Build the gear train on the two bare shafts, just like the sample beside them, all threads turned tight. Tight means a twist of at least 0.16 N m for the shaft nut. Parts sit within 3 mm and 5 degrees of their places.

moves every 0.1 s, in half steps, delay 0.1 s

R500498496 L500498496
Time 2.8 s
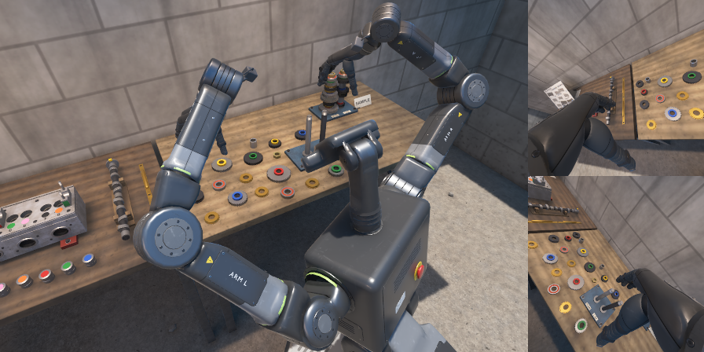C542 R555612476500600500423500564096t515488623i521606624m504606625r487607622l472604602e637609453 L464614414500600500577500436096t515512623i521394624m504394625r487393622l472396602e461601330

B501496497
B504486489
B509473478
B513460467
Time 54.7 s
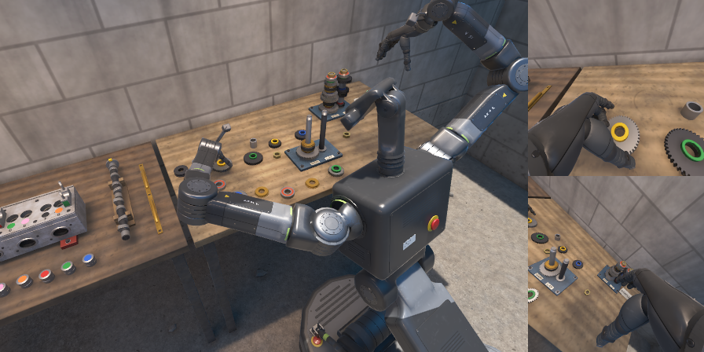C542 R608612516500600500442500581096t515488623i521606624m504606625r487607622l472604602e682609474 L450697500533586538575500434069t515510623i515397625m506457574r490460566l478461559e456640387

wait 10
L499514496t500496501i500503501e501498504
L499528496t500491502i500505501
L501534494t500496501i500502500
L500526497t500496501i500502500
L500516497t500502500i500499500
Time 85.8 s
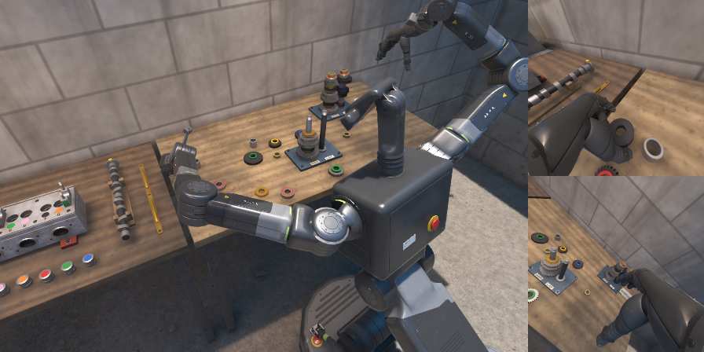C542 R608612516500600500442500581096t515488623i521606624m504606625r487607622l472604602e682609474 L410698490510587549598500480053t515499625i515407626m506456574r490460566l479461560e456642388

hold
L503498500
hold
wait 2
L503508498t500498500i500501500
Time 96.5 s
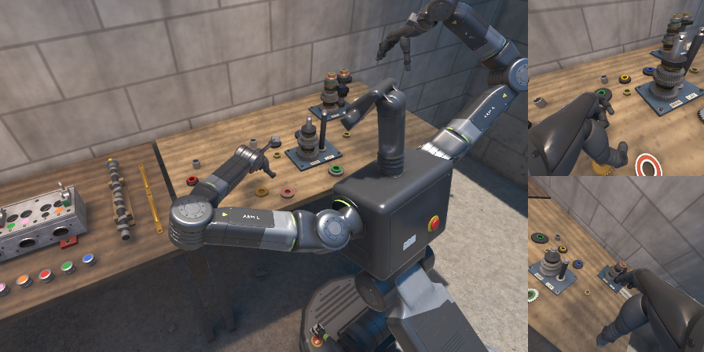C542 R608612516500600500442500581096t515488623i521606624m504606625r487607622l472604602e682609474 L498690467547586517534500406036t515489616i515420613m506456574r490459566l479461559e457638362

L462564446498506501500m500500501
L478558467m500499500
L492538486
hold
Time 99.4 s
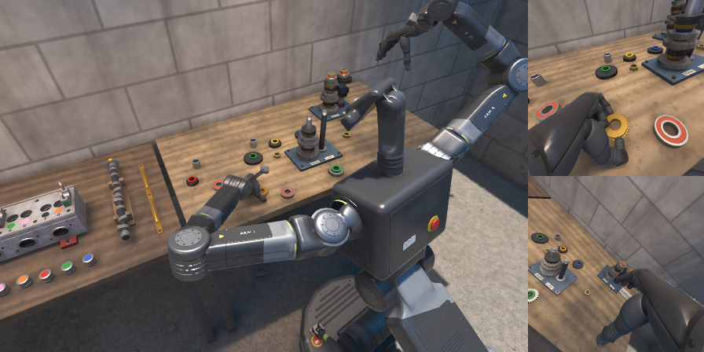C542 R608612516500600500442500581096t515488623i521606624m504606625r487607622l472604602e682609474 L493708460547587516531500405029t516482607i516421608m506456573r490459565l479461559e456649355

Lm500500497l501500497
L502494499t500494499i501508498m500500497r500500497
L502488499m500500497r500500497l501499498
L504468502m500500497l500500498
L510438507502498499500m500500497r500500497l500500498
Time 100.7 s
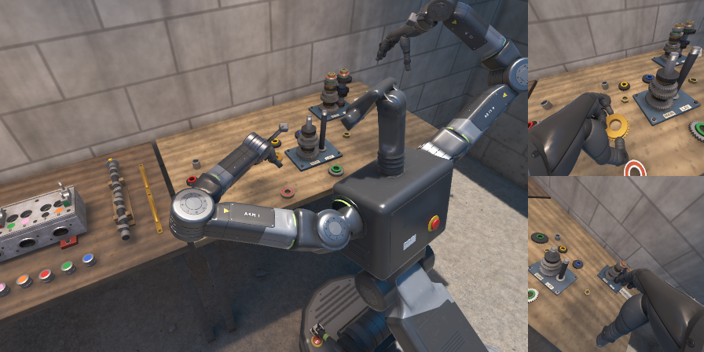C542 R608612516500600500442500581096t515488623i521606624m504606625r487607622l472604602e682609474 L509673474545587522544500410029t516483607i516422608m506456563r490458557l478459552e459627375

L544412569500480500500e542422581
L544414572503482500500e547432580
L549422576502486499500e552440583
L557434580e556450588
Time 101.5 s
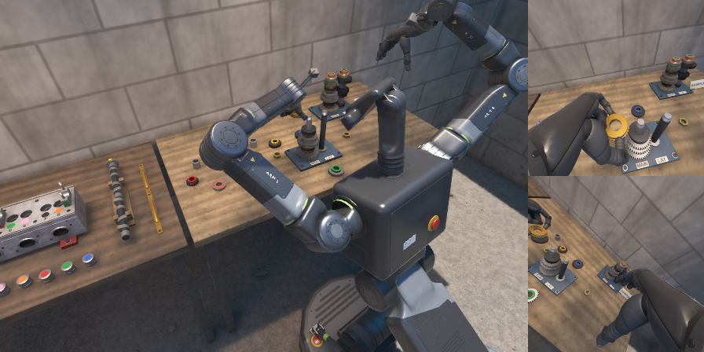C542 R608612516500600500442500581096t515488623i521606624m504606625r487607622l472604602e682609474 L532650504543587525552500414029t516483607i516422608m506455562r490458556l478458551e478609407

L544524532502516499500
L522514513
hold
hold
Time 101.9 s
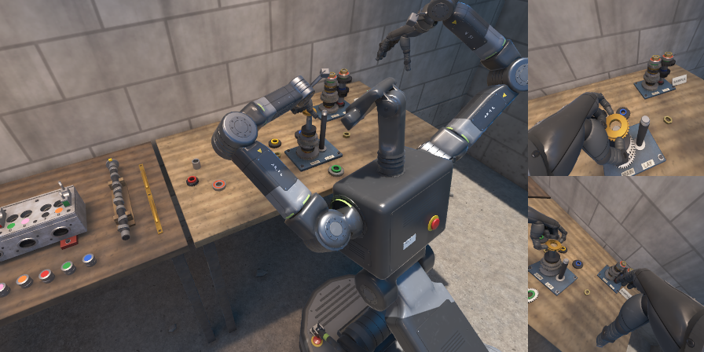C542 R608612516500600500442500581096t515488623i521606624m504606625r487607622l472604602e682609474 L540654510545587521543500410029t516483607i516422608m506455562r490458556l478458551e481611413

hold
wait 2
L499498496
L498498494
hold
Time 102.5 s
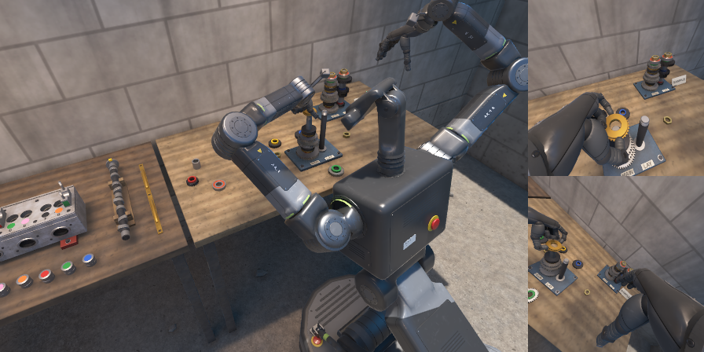C542 R608612516500600500442500581096t515488623i521606624m504606625r487607622l472604602e682609474 L540654510545587522544500410029t516483607i516422608m506455562r490458556l478458551e481611413

hold
hold
L499506498
L499518498
L499526498
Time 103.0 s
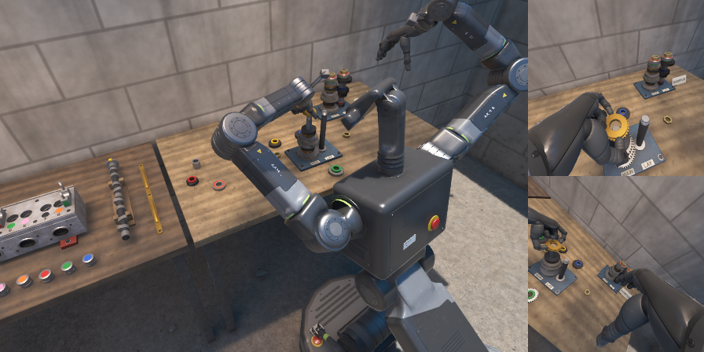C542 R608612516500600500442500581096t515488623i521606624m504606625r487607622l472604602e682609474 L540655510545587522544500410029t516483607i516422608m506455562r490458556l478458551e480611413

L500530497
L499540496
L499552496e497512510
L499554498
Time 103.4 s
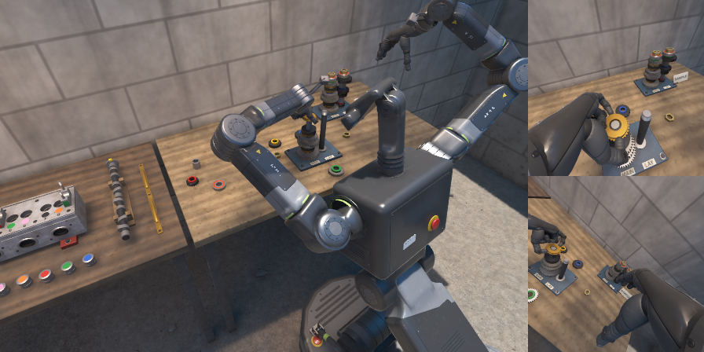C542 R608612516500600500442500581096t515488623i521606624m504606625r487607622l472604602e682609474 L540663510545587522544500410029t516483607i516422608m506455562r490458556l478458551e479614415

L500548497
L500530497
hold
hold
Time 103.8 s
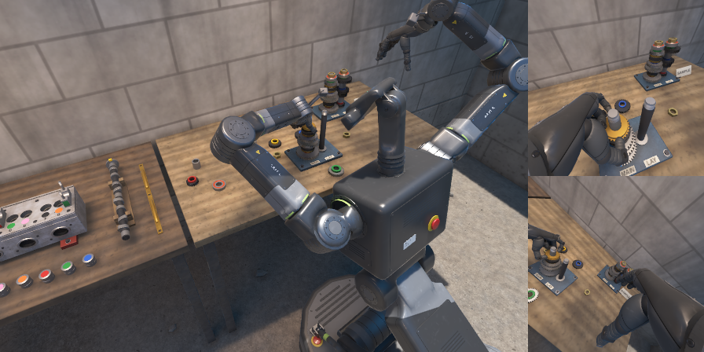C542 R608612516500600500442500581096t515488623i521606624m504606625r487607622l472604602e682609474 L540671510545587522544500410029t516483607i516422608m506455562r490458556l478458551e479616416

hold
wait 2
Lt500494499i501506500r500499499
Lt502499507i499499509m500501502r500499500
Lt500509515i498485516m500501505r500501502l500500501
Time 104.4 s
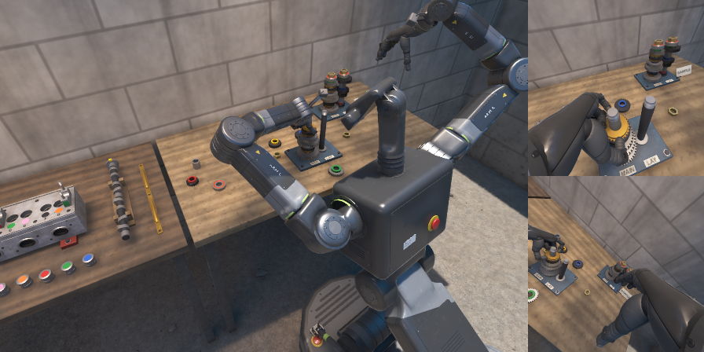C542 R608612516500600500442500581096t515488623i521606624m504606625r487607622l472604602e682609474 L540671510545587522544500410029t516482609i516422611m506455563r490457556l478458551e479616416

Lt499522516i498474513m500499507r500503504l501502503
Lt497526509i499476507m500499507r501503506l500501504
L499502498t501519501i502490500m500500506r500501507l501502506
Lt500510498i502496499m500501504r500500505
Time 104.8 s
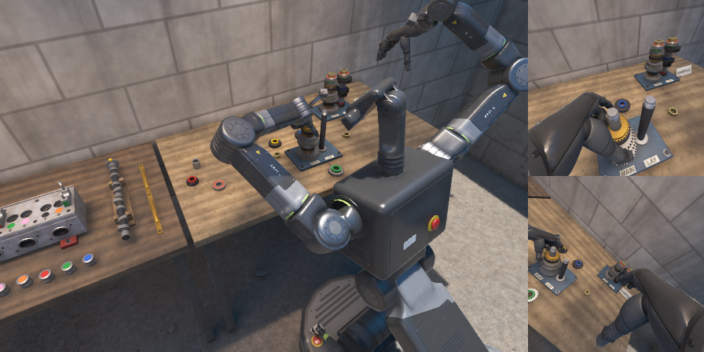C542 R608612516500600500442500581096t515488623i521606624m504606625r487607622l472604602e682609474 L540671510545587522544500410067t515508624i514397624m506455571r490460562l478460556e479616416

Lm500501503r500499503l500500503
Lr500500502l500500502
hold
hold
hold
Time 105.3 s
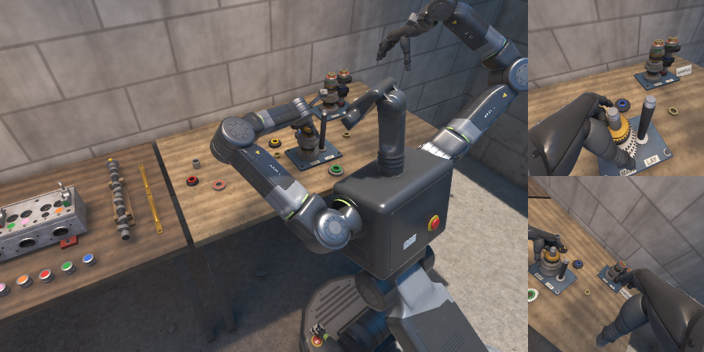C542 R608612516500600500442500581096t515488623i521606624m504606625r487607622l472604602e682609474 L540671510545587522544500410072t515512623i516394623m506456574r490460566l479461559e479616416

L470482483t500491501i500510502
L438470464t500490502i500512502
L408468446500496500500t499491501e451504417
L404482434500494500500t499497501i499503501e454504407
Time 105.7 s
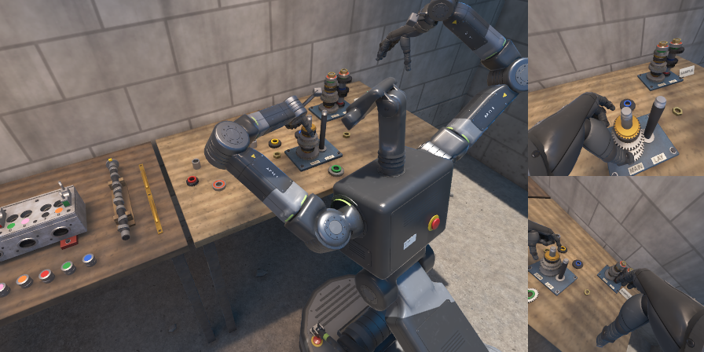C542 R608612516500600500442500581096t515488623i521606624m504606625r487607622l472604602e682609474 L530667505545587522544500410057t515503624i516405625m506456574r490460566l479461559e473617407

L427502425500484500500t500493501i500506501m500500499r500500499l500500499e463502413
L471522417500476500500t500499500i500502500m500501500r500500499l501500500e480494433
L532532422498466501500i500499500
L580534433498462501500t500496500i500503500m500500499r500500499l500500499
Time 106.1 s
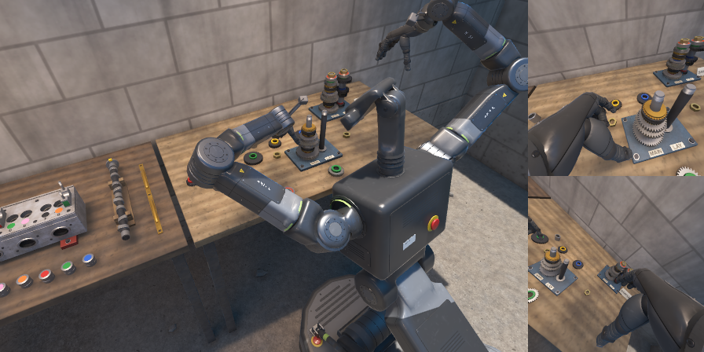C542 R608612516500600500442500581096t515488623i521606624m504606625r487607622l472604602e682609474 L522670490541587528557500418053t515500625i515408626m506457574r490460566l479461559e468615395

L609534449500464500500t500500499i500500499m500499500r500500501l500500501
L617538460500470500500t500499500i500501500l500500501e578454594
L617544473500480500500t500502500i500497500m500500501r500500501e587466607
L614552485500492500500t500501500e582498616
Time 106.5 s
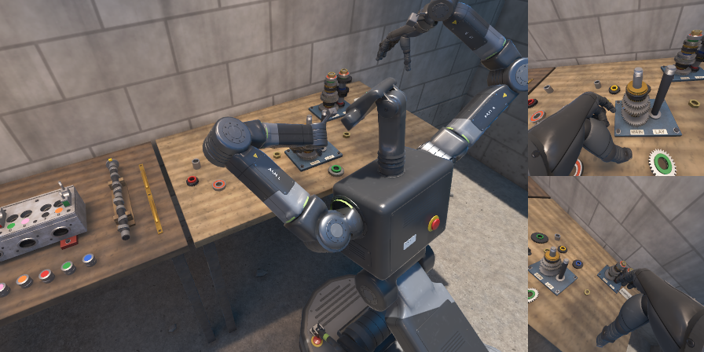C542 R608612516500600500442500581096t515488623i521606624m504606625r487607622l472604602e682609474 L543678482534587536572500431052t515499625i515408626m506456574r490460566l479461560e482607410

L606562501500506500500e551554622
L594572512499516498500e523602618
L566576515500516497500e504622596
L540570510502512499500e499618568
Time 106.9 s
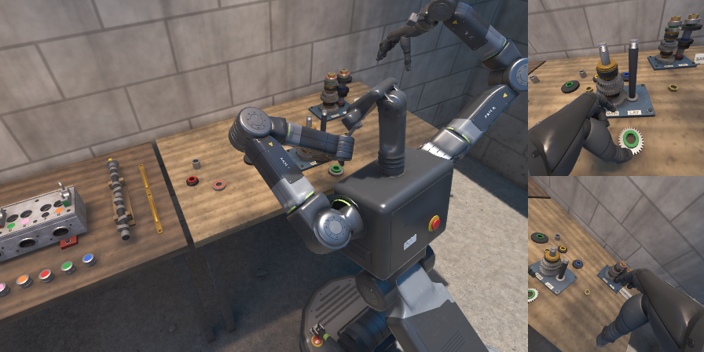C542 R608612516500600500442500581096t515488623i521606624m504606625r487607622l472604602e682609474 L561691484537587533568500426053t515499625i515407626m506456574r490460566l479461560e489622432

L520544503e495574536
hold
L500500497
hold
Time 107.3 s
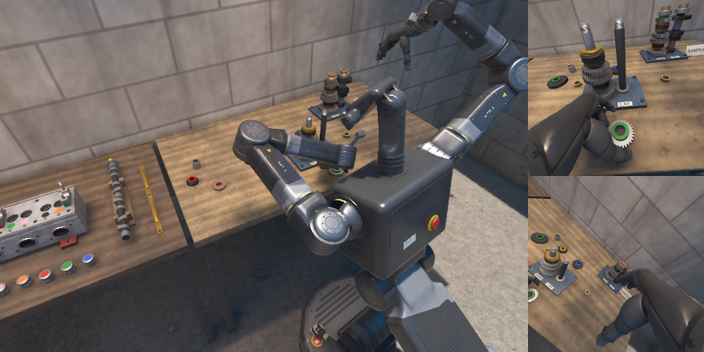C542 R608612516500600500442500581096t515488623i521606624m504606625r487607622l472604602e682609474 L564697484537587533566501425053t515499624i515407626m506456574r490460566l479461560e489632437

hold
L499514498499500498500t500496500i500503500e495528506
L500526497e491552512
L500534497t500496500e490562513
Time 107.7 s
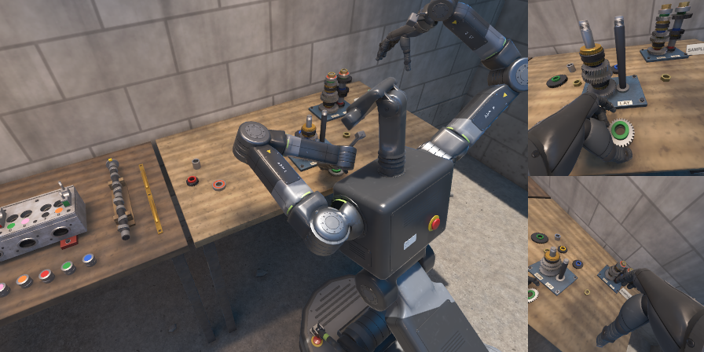C542 R608612516500600500442500581096t515488623i521606624m504606625r487607622l472604602e682609474 L564700484538587532566499425049t515497624i515409626m506456574r490460566l479461560e488637438

L499526498i500503500e494548509
L499516498t500496500m500500499r500500499l500500499e496526505
L500506497t500499500i500500499m500500499l500500499e500512503
Lt500499500i499500500
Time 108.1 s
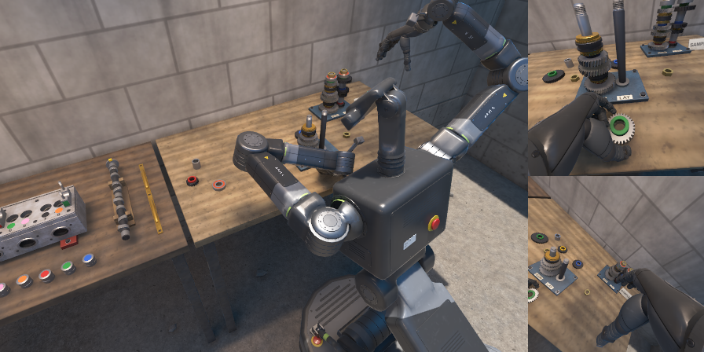C542 R608612516500600500442500581096t515488623i521606624m504606625r487607622l472604602e682609474 L564704484538587533566500425045t515494624i515412626m506456574r490460566l479461559e487643439

Lt500494500i500506500m500500499r500500499
Lt499501500i500501500m500500501r500500501l500500501
Lt499496500i500504500
Lt499496500i500504500
Li500505500
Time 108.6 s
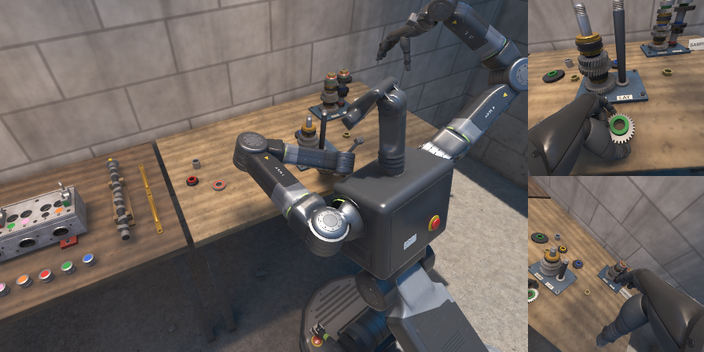C542 R608612516500600500442500581096t515488623i521606624m504606625r487607622l472604602e682609474 L564704484538587533566500425041t516491625i515414626m506456574r490460566l478461560e487643439

hold
Lt499496500i499505500
hold
Li500501500
Lt499497500i500499500
Lt499496500
hold
Lt499496500
hold
Li500504500r500500499
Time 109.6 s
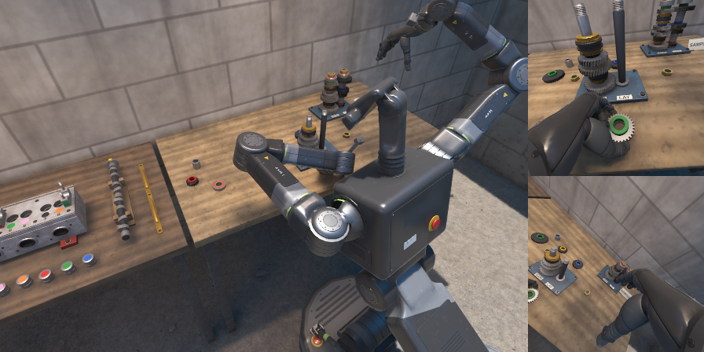C542 R608612516500600500442500581096t515488623i521606624m504606625r487607622l472604602e682609474 L564704484538587533566500425033t516486624i515418625m506456573r490460565l479461559e487643439

Lt500488498i501513499m500500497r500500497l501500498
Lt501479496i502521497
Lt501477495i502523496m500500497r500500497l501500497
L500496497t501476495i502524495m500500497r500500497l501500497
L500490497i502525496m500500497r500500497
L496468498m500500497r500500497l500500498
L490438500i502524496m500500497r500500497l500500498
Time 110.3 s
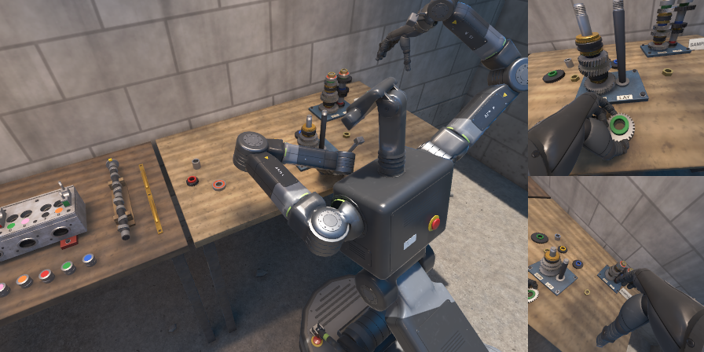C542 R608612516500600500442500581096t515488623i521606624m504606625r487607622l472604602e682609474 L564703484538587532566499425032t515485624i515419625m506456569r490460561l479461556e487642438

L478412501e481448467
L467396499m500500497r500499497l500499498e469438451
L454390499500498500500e466438441
L447390499500496500500m500500497l500499498e465444436
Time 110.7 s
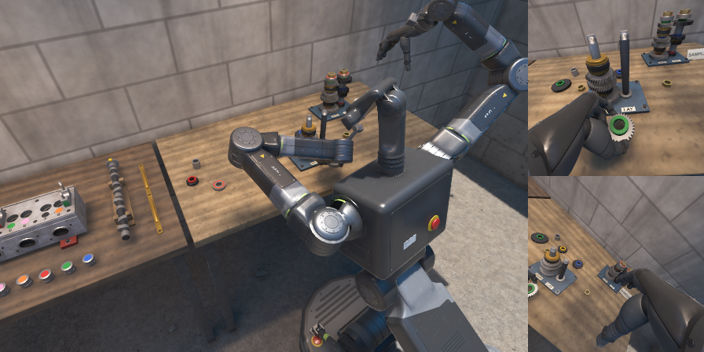C542 R608612516500600500442500581096t515488623i521606624m504606625r487607622l472604602e682609474 L559687485538587533566500425032t515485624i514419625m506456566r490460558l479460553e481632430

L450390497500494500500e472450439
L461390494500492500500m500499498r499499499l500499499e483450448
L475386496500492500500e499446458
L487384500500492500500
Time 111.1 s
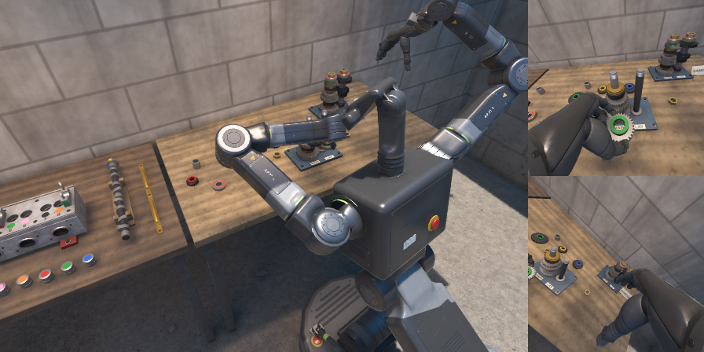C542 R608612516500600500442500581096t515488623i521606624m504606625r487607622l472604602e682609474 L550666485536587534569499428032t515485624i514419625m506456563r490459557l478459551e477622420

L487398520502504499500r500498499l500499499
L472428553502520499500
L455462583500532500500
L446484595500538500500
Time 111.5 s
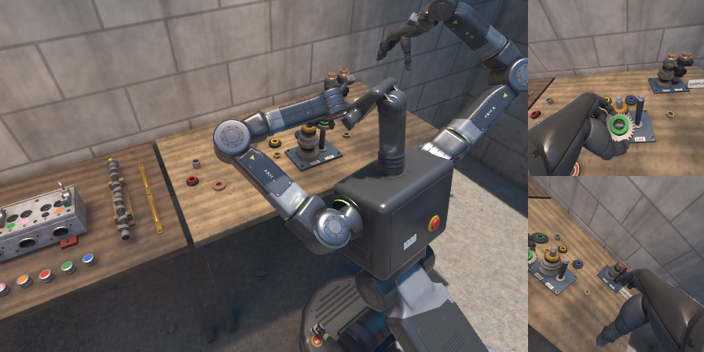C542 R609612516500600500442500581096t515488623i521606624m504606625r487607622l472604602e682609474 L547649491539587531564499423033t515485624i514419625m506455563r490457556l478458551e476621417

L450498587503536500500e483550518
L459510573503530500500e490544517
L475512546503520500500e495532514
L488508521e498516507
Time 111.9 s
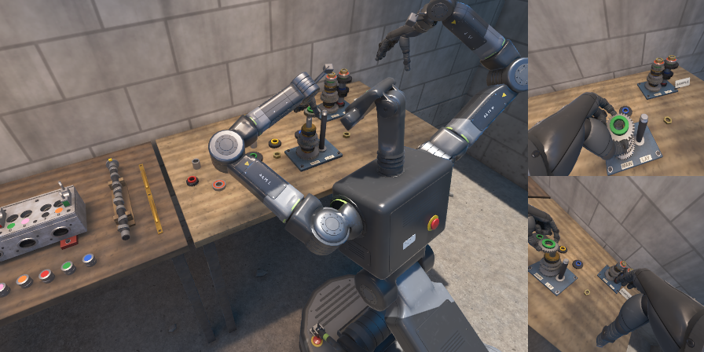C542 R608612516500600500442500581096t515488623i521606624m504606625r487607622l472604602e682609474 L538650507544587522546499411033t515485624i514419625m506455563r490457556l478458551e474630420

hold
hold
hold
L500496497
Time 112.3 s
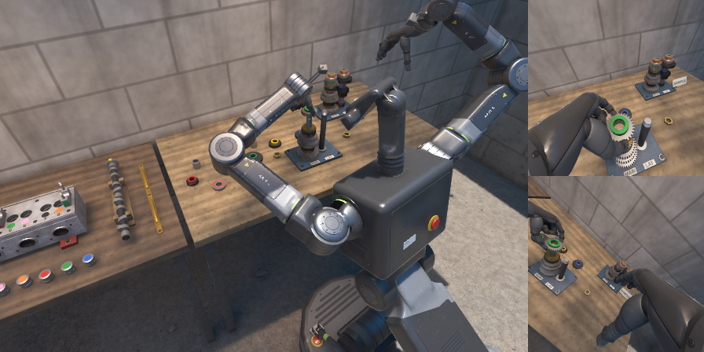C542 R608612516500600500442500581096t515488623i521606624m504606625r487607622l472604602e682609474 L538651509545587522544500410033t515485624i514419625m506455563r490457556l478458551e474630420

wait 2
L502496496
hold
L500496497500502500500
hold
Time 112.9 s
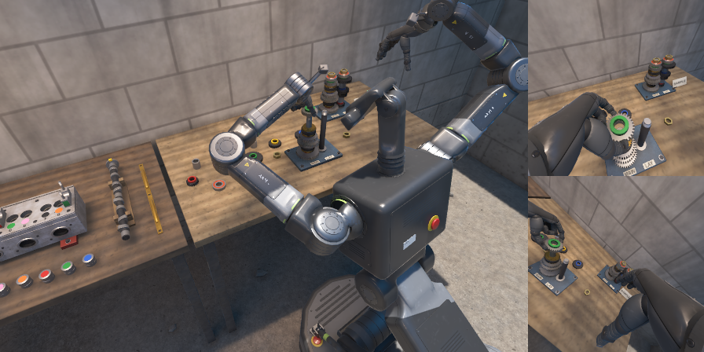C542 R608612516500600500442500581096t515488623i521606624m504606625r487607622l472604602e682609474 L538651509545587522544500410033t515485624i514419625m506455563r490457556l478458551e474630421

hold
L499506496
L499516496
L499524496
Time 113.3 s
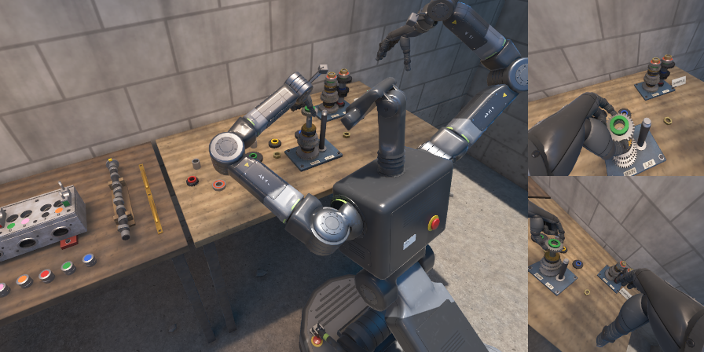C542 R608612516500600500442500581096t515488623i521606624m504606625r487607622l472604602e682609474 L538652509545587521543500410033t515485624i514419625m506455563r490457556l478458551e473631421

L499526496
L499534496
L499542496
L500546497
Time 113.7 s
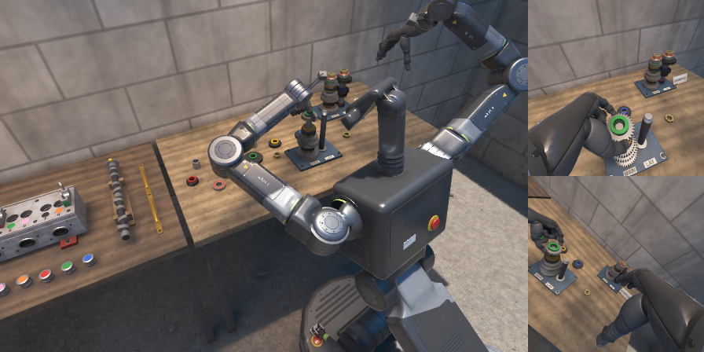C542 R608612516500600500442500581096t515488623i521606624m504606625r487607622l472604602e682609474 L538658509545587521543500410033t515485624i514419625m506455563r490457556l478458551e472635421

L500540497
L499526496
hold
hold
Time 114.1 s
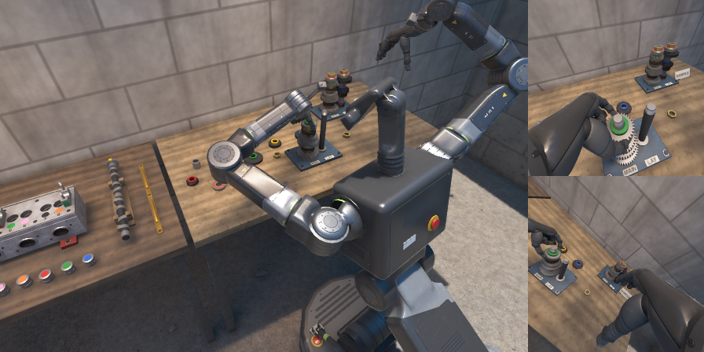C542 R608612516500600500442500581096t515488623i521606624m504606625r487607622l472604602e682609474 L538665509545587521543500410033t515484624i514419625m506455563r490457556l478458551e471638421

hold
L500498497t501488499i501512499
Lt500501500i500501500
Li500499500
Lt500501500i500499500
Lt500502500i500498500
Lt500502500i500498500
L499496498t500509500i500492500m500501504r500502504l500502503
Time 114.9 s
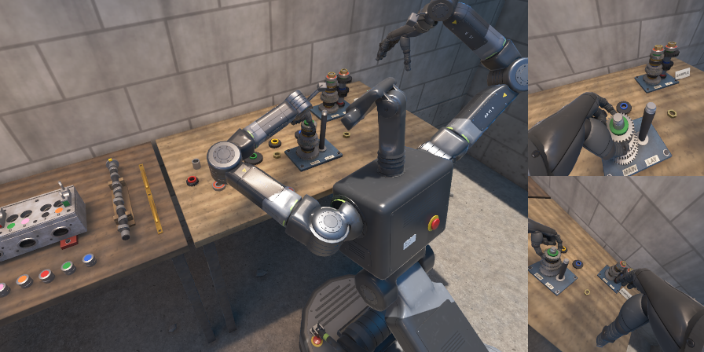C542 R608612516500600500442500581096t515488623i521606624m504606625r487607622l472604602e682609474 L538665509545587521543500410038t515488624i514416625m506455563r490457556l478458551e471638421

Lt501509500i501493500m500501506
Li501496500m500500507r500502507l501502506
Lt500503500m500500506l501500504
L484492489m500500505r500500504l501500502e492494486
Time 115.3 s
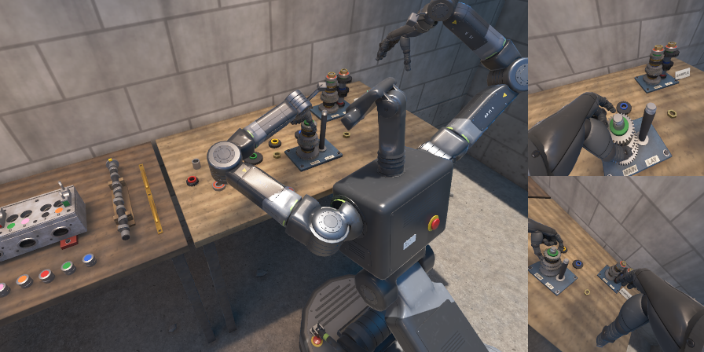C542 R608612516500600500442500581096t515488623i521606624m504606625r487607622l472604602e682609474 L538665509545587521543499410049t515496624i515409625m506456570r490460562l478460556e471638421

L456482475r500500502l500500502e477494462
L426478461m500500502r500500502e462502439
L407486452r500500502l500500502e454512422
L399504448
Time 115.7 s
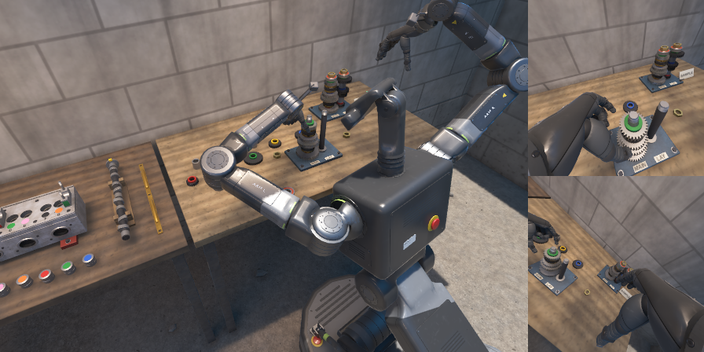C542 R608612516500600500442500581096t515488623i521606624m504606625r487607622l472604602e682609474 L526662503545587521543500410049t515497625i515409625m506456574r490460565l478460558e465638411

L399520448
L399532448l501501501
L400538450
L400540450e476536414
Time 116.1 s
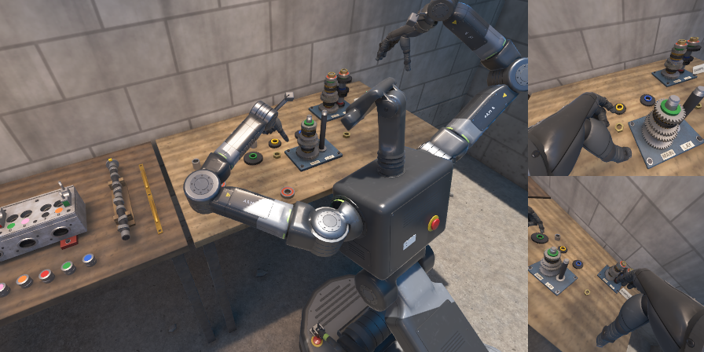C542 R608612516500600500442500581096t515488623i521606624m504606625r487607622l472604602e682609474 L507668494545587521543500410049t515497625i515409625m506456574r490460566l479461559e457646394

L400540450e482530416
L400540450
L401538451
L401538451
